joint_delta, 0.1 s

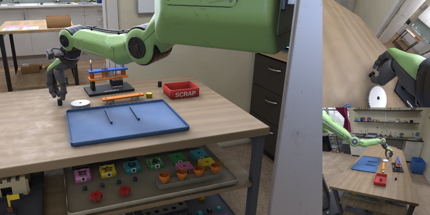R joints 44 7 49 -56 9, 714 -244 897, 0 0 -100, 98 -20 0, 25, tips 15 27 124, 23 67 125, 6 67 125, -10 40 66. Torso joints 785. Base. Camera -135 445 1245, 51 -78 -36, -84 -54 -1

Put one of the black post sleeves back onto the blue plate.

R498499475532497493t500504500i500497500m500497500r500500500 B500500500
